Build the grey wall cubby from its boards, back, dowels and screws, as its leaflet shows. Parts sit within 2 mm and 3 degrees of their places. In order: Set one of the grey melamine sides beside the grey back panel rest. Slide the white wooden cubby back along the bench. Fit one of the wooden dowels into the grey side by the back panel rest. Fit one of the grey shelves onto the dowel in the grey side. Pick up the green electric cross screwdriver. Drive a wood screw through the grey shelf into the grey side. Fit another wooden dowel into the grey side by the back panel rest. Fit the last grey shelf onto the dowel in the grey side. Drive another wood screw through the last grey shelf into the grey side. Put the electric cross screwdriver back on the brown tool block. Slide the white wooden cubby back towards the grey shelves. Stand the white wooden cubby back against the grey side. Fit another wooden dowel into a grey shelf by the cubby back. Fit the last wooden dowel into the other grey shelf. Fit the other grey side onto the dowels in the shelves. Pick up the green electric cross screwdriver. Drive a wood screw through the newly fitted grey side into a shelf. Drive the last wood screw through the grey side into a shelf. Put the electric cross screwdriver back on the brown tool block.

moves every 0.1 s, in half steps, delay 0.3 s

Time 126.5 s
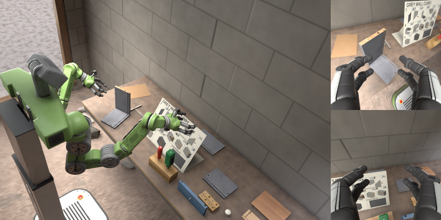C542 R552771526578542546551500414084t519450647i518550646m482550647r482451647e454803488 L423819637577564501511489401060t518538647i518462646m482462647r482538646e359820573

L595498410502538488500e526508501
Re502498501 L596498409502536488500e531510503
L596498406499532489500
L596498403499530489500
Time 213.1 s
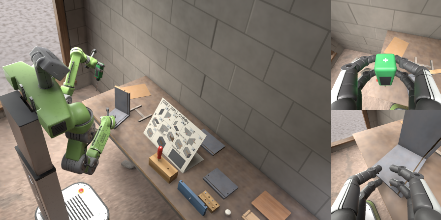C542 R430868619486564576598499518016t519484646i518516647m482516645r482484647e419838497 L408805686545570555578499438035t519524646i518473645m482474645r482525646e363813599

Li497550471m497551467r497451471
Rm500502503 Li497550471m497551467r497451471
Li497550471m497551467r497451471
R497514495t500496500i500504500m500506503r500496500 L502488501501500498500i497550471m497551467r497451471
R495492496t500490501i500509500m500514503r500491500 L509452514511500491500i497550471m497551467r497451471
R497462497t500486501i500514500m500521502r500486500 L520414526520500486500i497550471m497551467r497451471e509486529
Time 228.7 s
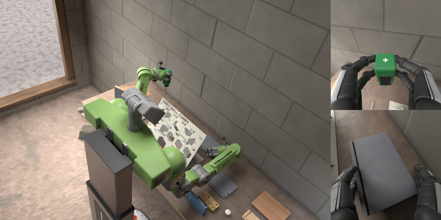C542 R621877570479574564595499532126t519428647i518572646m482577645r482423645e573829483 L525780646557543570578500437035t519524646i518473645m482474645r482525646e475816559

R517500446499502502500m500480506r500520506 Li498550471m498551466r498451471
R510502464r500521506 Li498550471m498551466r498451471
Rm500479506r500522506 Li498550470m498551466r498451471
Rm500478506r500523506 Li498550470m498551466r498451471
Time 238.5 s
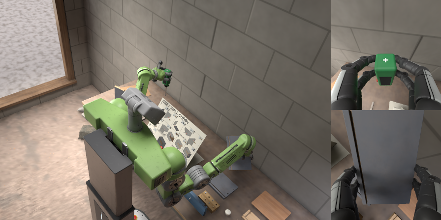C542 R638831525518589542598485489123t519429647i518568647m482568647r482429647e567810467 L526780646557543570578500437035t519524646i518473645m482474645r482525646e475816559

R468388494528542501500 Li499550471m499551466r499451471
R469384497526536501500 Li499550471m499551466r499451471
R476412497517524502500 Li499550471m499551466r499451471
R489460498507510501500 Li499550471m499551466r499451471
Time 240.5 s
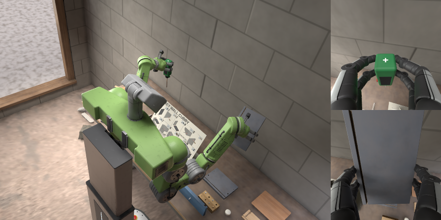C542 R629779524545571555578500437123t519429647i518568647m482568647r482429647e558794464 L526761646557543570578500437035t519524646i518473645m482474645r482525646e476797560

R498496499 Li499550471m499551466r499451471
Rt500545503i500430493m500431494r500570497 Li499550471m499551466r499451471
Li499550471m499551466r499451471
B498503500
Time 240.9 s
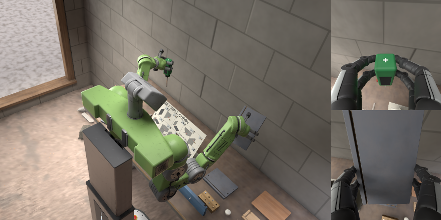C542 R629778524544571555578500437123t518429647i518568647m482568647r482429647e558791463 L526760646557543570578500437035t519524646i518473645m482474645r482525646e475795559

B494509500
B489517500
B484524500
B480530500
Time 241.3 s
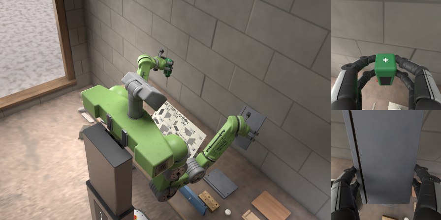C542 R629778524544571555578500437123t518429647i518568647m482568647r482429647e557791464 L525760646557543570578500437035t519524646i518473645m482474645r482525646e475795559

B476536501
B473542501
B470546500
B467551500
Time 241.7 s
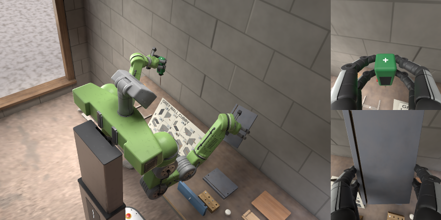C542 R616778528544571555578500437123t518429647i518568647m482568647r482429647e546791467 L512760650557543571578500437035t519524646i518473645m482474645r482525646e464795562

B465554501
B463556501
B462557500
B461559500
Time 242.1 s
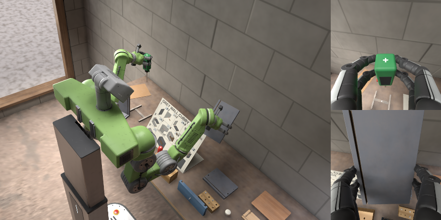C542 R592778535544571555578500437123t518429647i518568647m482568647r482429647e523791473 L488760657557543571578500438035t519524646i518473645m482474645r482525646e440795569

B462558501
B462557501
B464555500
B466553500
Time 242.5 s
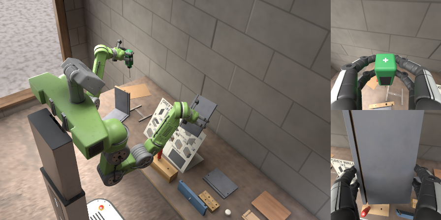C542 R562778543544571555578500437123t518429647i518568647m482568647r482429647e494791481 L457760665557543571578500438035t519524646i518473645m482474645r482525646e411795577

B469548500
B471544501
B474539501
B478533500
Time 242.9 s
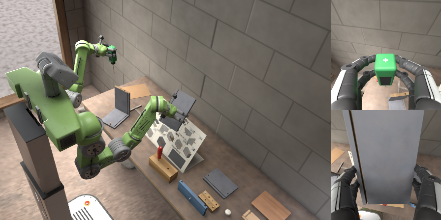C542 R534778551544571555578499437123t518429647i518568647m482568647r482429647e466791489 L430760673557543571578499438035t519524646i518473645m482474645r482525646e383795584

B483526500
B487520500
B491513500
B496506500
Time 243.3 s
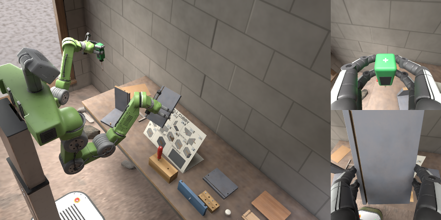C542 R515778556544571555578499438123t518429647i518568647m482568647r482429647e446791494 L410760678557543571578499438035t519524646i518473645m482474645r482525646e363795590

hold
hold
hold
hold
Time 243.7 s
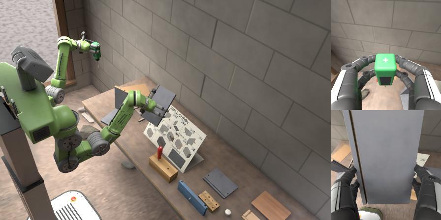C542 R510778558544571555578499438123t518429647i518568647m482568647r482429647e439791496 L405760679556543571578499438035t519524646i518473645m482474645r482525646e356795592

hold
R465524528506492500500m500430494r500569497
R439558561511486499500
R424576577514482499500
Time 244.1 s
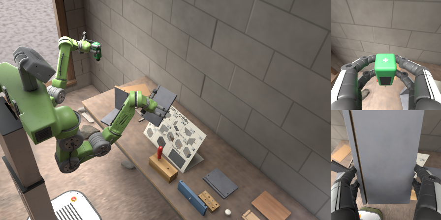C542 R511778557544571555578500438123t518429647i518568647m482568647r482429647e439791496 L406760679556543571578500438035t519524646i518473645m482474645r482525646e356795592

R419580583515480498500
R412586588518480497500
R408588590520478496500
R411588587520476496500
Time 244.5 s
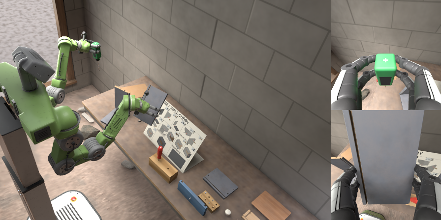C542 R497791571538566565584504446123t518429647i518568647m482568647r482429647e432801496 L406760679556543571578500438035t519524646i518473645m482474645r482525646e356795592

R415586582521476494500
R423578573519478493500
R429570563521478492500
R434560551524476491500
